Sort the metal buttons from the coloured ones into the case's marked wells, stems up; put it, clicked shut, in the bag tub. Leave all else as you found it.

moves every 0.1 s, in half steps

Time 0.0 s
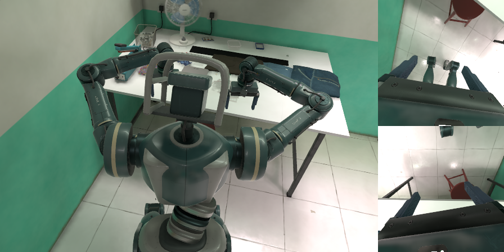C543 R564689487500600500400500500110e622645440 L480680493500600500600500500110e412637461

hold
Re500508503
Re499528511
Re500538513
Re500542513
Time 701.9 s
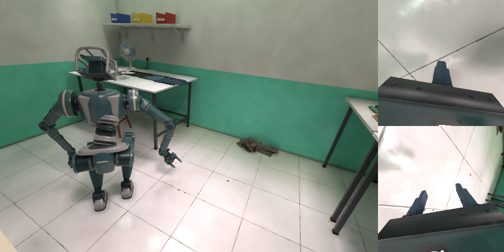C526 R490768594565574517572433519070e472655576 L261787581500600500534500406000e240662565

B477485493
B482488495
B487491497
B492494498
B496497499
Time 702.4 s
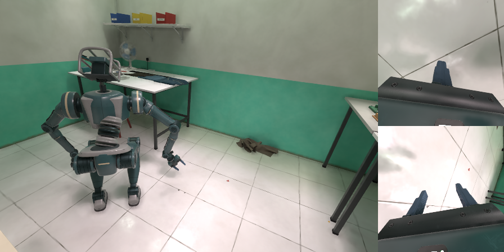C526 R498768586565574516572433518070e481655566 L269787576500600500533500405000e248662559

B498498499
B498497498
B497494496
B496491495
B494489494
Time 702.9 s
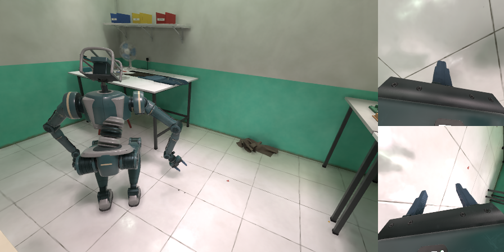C526 R501768584565574515572433517070e484655564 L272787576500600500532500405000e251662560

B493486492
B491484491
B490481490
B489479488
B488477486
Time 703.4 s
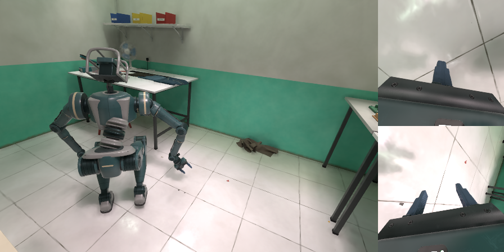C526 R514768575566574513573433514070e494655558 L284787577500600500528500404000e262662561

B487475486
B485473485
B484470483
B483469482
B483468482
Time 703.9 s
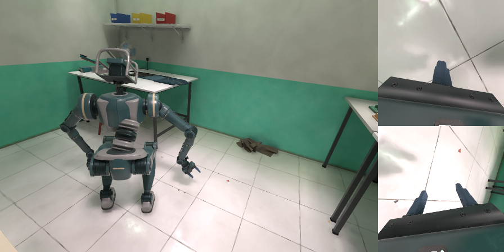C526 R532768561566574509574433510070e511655545 L304788577500600500522500402000e279662563

B482466480
B481465480
B480464479
B479462479
B479461478
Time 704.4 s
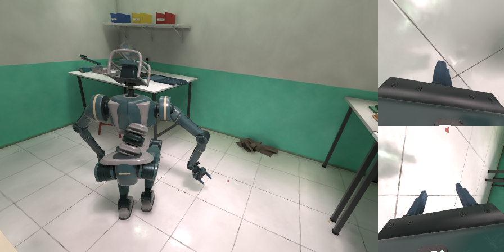C526 R552768544567574504574433504070e532655528 L325788576500600500515500401000e302662564

B479460477
B479461477
B478460477
B478460477
B478460477
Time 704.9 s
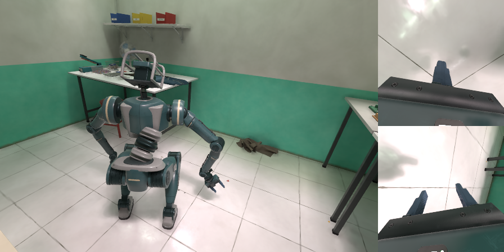C526 R577768519567574498574433497070e554655507 L354787572500600500506500400000e328662562

B478461477
B478460477
B479461478
B480461478
B480462478
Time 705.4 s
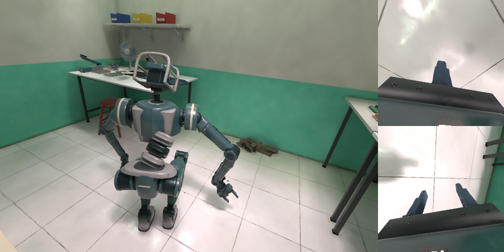C526 R596768497566574493574433492070e573655485 L377788567500600500498500400000e352662559

B480464479
B481465480
B481466480
B482467481
B483469482
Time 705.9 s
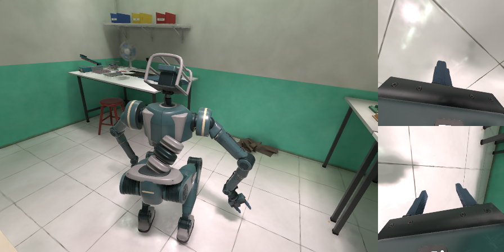C526 R612768474566574488573433486070e588655463 L400787560500600500490500400000e374662554

B485471484
B486473485
B487475486
B488477487
B489479488
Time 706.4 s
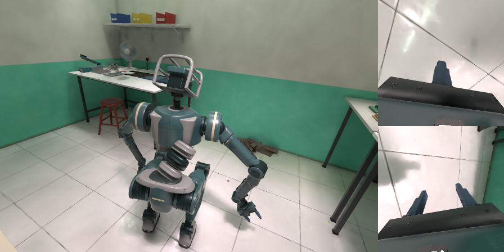C526 R624768455565574484572433482070e599655447 L417787554500600500484500401000e390662549

B490482489
B491484491
B493487492
B495489494
B496492495
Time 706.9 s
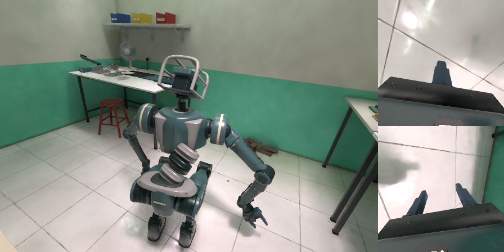C526 R630768445564574482572433480070e605655437 L426787550500600500481500402000e400662546

B497494497
hold
B501498499
B505497498
B511493497
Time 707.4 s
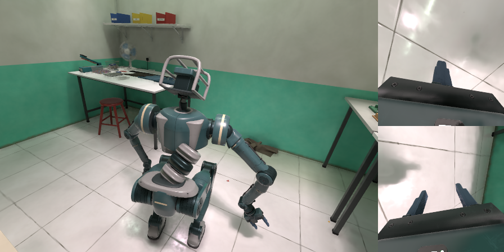C526 R631768444564574481571433479070e607655435 L429787551500600500481500402000e402662546

B518489495
B524484493
B530481492
B535477491
B540474489
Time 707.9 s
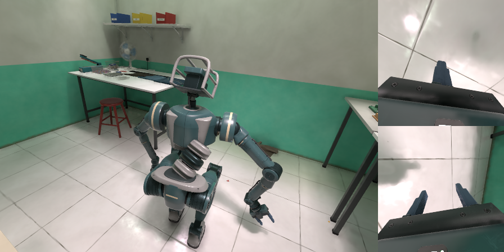C526 R644768452564574479571433477070e618655443 L445788564500600500478500402000e416662559

B544471487
B548469486
B552467486
B555465485
B557463484
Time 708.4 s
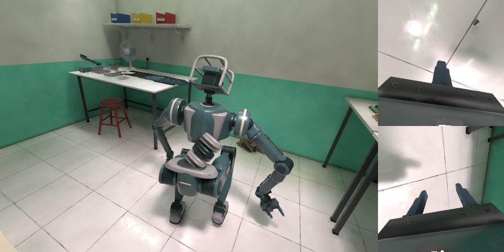C526 R665768464562574476570433474070e640655457 L471787585500600500473500404000e444662583

B559461483
B561460483
B561461483
B562460483
B560461483
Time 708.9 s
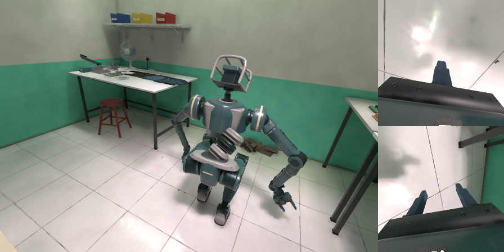C526 R697768479561574472568433469070e668655473 L512787614500600500467500406000e482662611

B559461484
B558462484
B555464484
B552466485
B549468486
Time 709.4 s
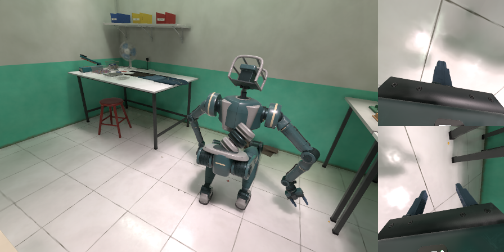C526 R724768490559574468566433465070e696655486 L547787635500600500461500408000e518662635

B546471488
B541474489
B536477490
B530480491
B525484493
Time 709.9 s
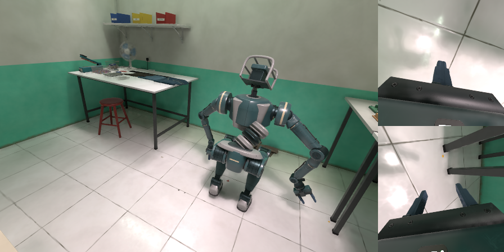C526 R742768496558574466564433462070e715655494 L571787649500600500458500409000e543662650

B519488495
B513492496
B507496498
hold
hold
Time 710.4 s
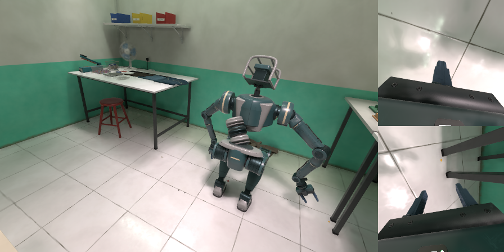C526 R747768498557574466564433462070e721655496 L577787652500600500457500410000e551662654

hold
hold
R481518511517528497460
R461536522534554492460
R451542527543564490460
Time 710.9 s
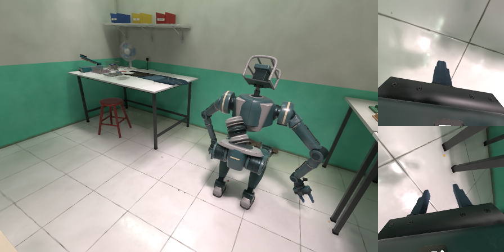C526 R741773501551578464549439437053e718658496 L577787652500600500457500410000e551662654

R451542527543566490460
R452542528542566492460
R452542528542564492461
R453540531543564490500
R453540531543566490500
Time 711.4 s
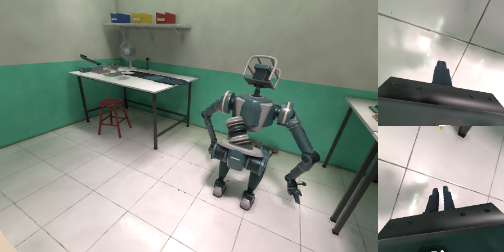C526 R728784509538588470494470405008e706666496 L577787652500600500457500410000e551662654

R453542531542566492500
R456544531540562491500
R461548527533550493500
R467550521524536499500
R476556518517520504500
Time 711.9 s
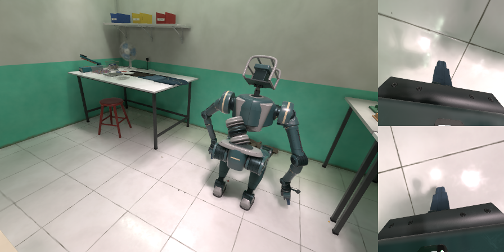C526 R718797515530593481450499414000e693674500 L577787652500600500457500410000e551662654

R481556514508506506500
R490534508
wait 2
R500500500
hold
R500500500502500501500
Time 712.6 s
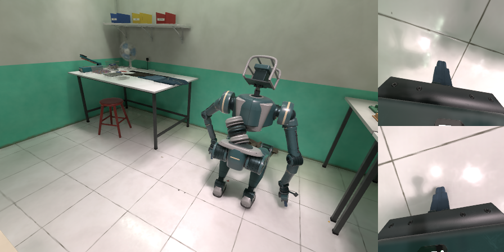C526 R716803517528594483449500414000e690679507 L577787652500600500457500410000e551662654

B500498500
B501494500
B502489500
B502485500
B503481500
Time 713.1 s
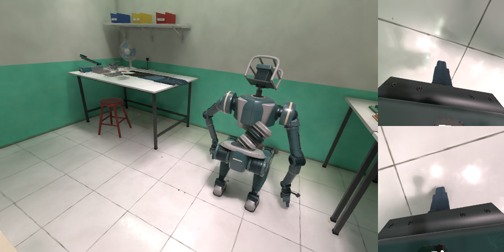C526 R719803515528595484449500414000e694679505 L580787651500600500457500410000e554662653

B503476500
B504473499
B504470499
B505468500
B505466500
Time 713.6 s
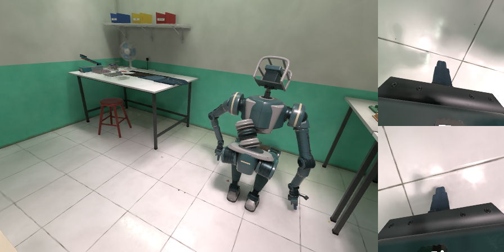C526 R733803509528595484449500414000e708679499 L595787645500600500457500410000e568662647

B506463500
B506462499
B506462499
B505462500
B505462500
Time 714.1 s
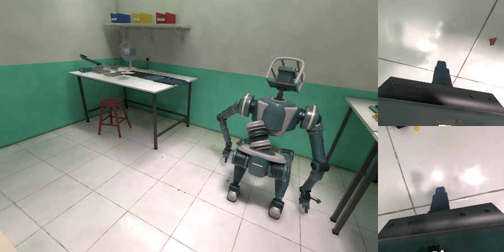C526 R752803501528595484449500414000e727679492 L614788637500600500456500410000e587662640

B505463500
B506465499
B505467500
B505469500
B504472500
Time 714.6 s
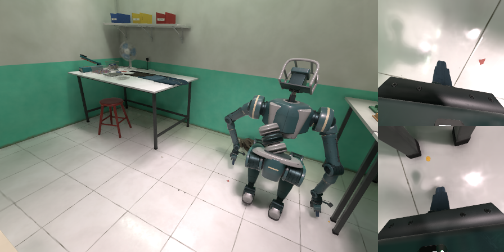C526 R770803494528595484449500414000e744679484 L631787630500600500456500410000e605662633

B504476499
B503480499
B502484500
B502487500
B501492500
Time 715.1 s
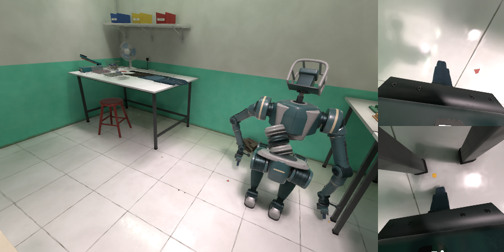C526 R779803490528595484449500414000e754679480 L640787626500600500456500410000e615662629

hold
hold
hold
hold
hold
hold
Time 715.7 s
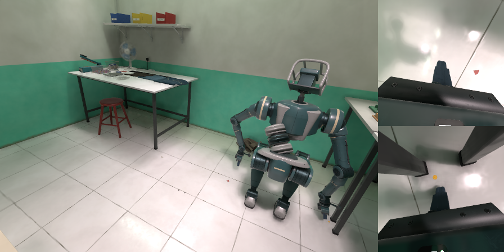C526 R780803490528595484449500414000e754679480 L641787626500600500456500410000e615662628

Re516498501
Re527496503
Re528496504
Re526496505
R509500497497500498500
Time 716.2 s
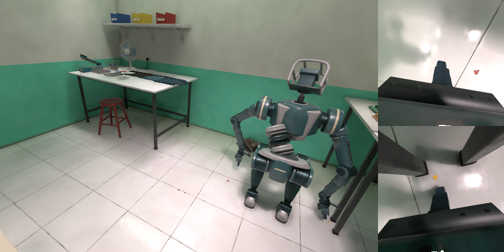C526 R780803490528595484449500414000e760678481 L641787626500600500456500410000e615662628

R534500489494500491500
R549502484493502486500
R550504478491502484500
R542508480492500487500e504516537
R530512484494500491500e504516541
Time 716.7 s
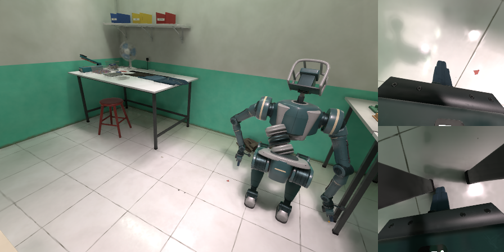C526 R792804485539589477449500414000e761681487 L641787626500600500456500410000e615662628

R518518491496500495500e497520548
R506522494e489522555
R500518500
R494508506501500503500
R491502506502500504500
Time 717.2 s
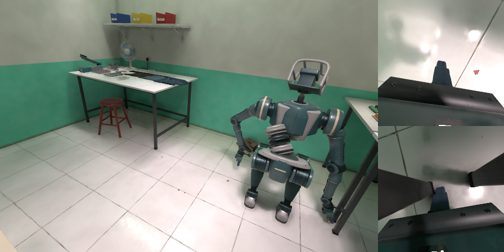C526 R792808485539589477449500414000e759685498 L642787626500600500456500410000e615662628

R489500505502500504500
R488500507502500504500
R488500507502500504500
R487500508504500505500
R481500511506500509500
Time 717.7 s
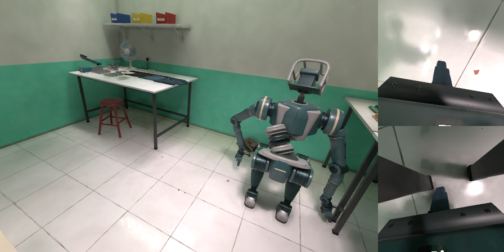C526 R789808487535591479449500414000e760684494 L641787626500600500456500410000e615662628

R477502513507500512500
R476502515507500512500
R477500516507500512500
R478500512507500512500
R479502513507500512500
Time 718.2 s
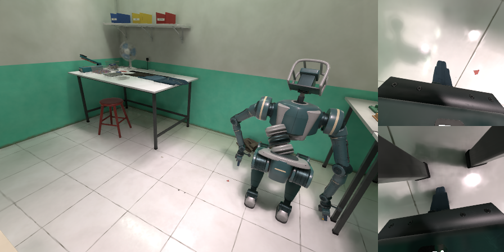C526 R783809490525596485448500414000e762682490 L641787626500600500456500410000e615662628

R482502512508500510500
R481500514508500510500
R481500511507500512500
R482500512505500511500
R485502512506500509500
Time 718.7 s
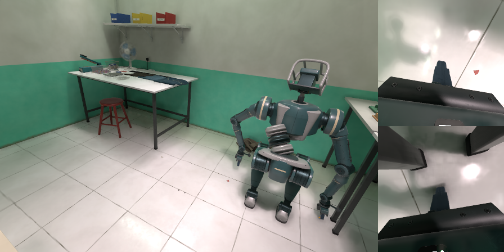C526 R778809494516598490448500414000e764681488 L642787626500600500456500410000e615662628

R487502508506500506500
hold
hold
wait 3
R498500499
hold
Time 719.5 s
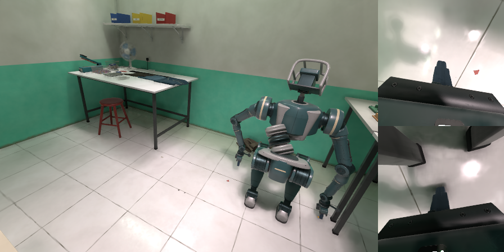C526 R777809494514599492448500414000e764680488 L642787626500600500456500410000e615662628

hold
hold
R501490498
R504480498501500503524
R498482503504500508500
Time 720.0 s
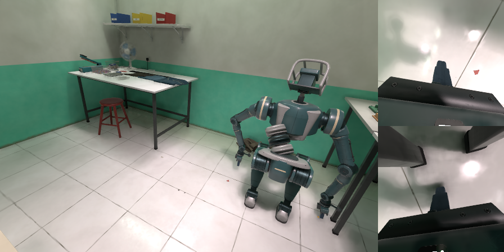C526 R777807494513599492448500415000e766679486 L642787626500600500456500410000e615662628

R483492511509498516500
R479496513511498517500
R485496512511500517500
R490498508
R498498503502500504500
